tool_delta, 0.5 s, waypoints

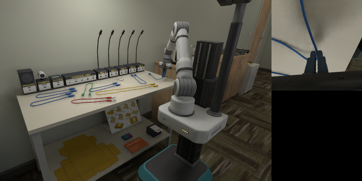R 273 445 1442, -11 99 -13, 78 1 -62, 4. Base. Camera 1301, 1 38 92, 100 -3 0

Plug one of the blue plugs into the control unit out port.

R505507538501501500496 B500500500
